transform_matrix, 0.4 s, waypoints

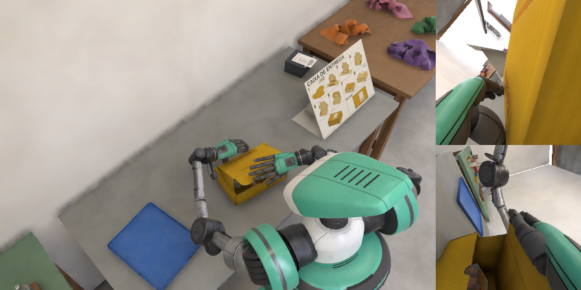R 428 -5 151, 53 56 -64, -25 82 52, 30, tips 55 104 75, 27 144 97, 5 154 102, -17 144 98, -39 121 88. L 604 31 61, 16 -44 -88, 5 90 -44, 96, tips 14 13 123, 16 -101 125, 4 -107 125, -13 -107 122, -28 -104 102. Base. Camera -280 434 1378, 59 -21 -78, -42 -90 -7
right matrix: -0.814 -0.245 0.527 0.428 0.115 0.820 0.560 -0.005 -0.569 0.517 -0.639 0.151; gripper: 0.030; thumb: 0.055 0.104 0.075; index: 0.027 0.144 0.097; middle: 0.005 0.154 0.102; ring: -0.017 0.144 0.098; little: -0.039 0.121 0.088
left matrix: -0.986 0.052 0.160 0.604 -0.024 0.899 -0.438 0.031 -0.166 -0.436 -0.885 0.061; gripper: 0.096; thumb: 0.014 0.013 0.123; index: 0.016 -0.101 0.125; middle: 0.004 -0.107 0.125; ring: -0.013 -0.107 0.122; little: -0.028 -0.104 0.102
base: 0.000 0.000 0.000

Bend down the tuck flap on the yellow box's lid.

right matrix: -0.751 -0.318 0.578 0.458 0.101 0.810 0.577 -0.002 -0.652 0.492 -0.577 0.111; index: 0.027 0.143 0.097; ring: -0.017 0.144 0.097; little: -0.040 0.122 0.086
left matrix: -0.986 0.063 0.155 0.601 -0.011 0.900 -0.437 0.027 -0.167 -0.432 -0.886 0.058; thumb: 0.016 0.012 0.123; index: 0.023 -0.111 0.122; ring: -0.013 -0.106 0.122
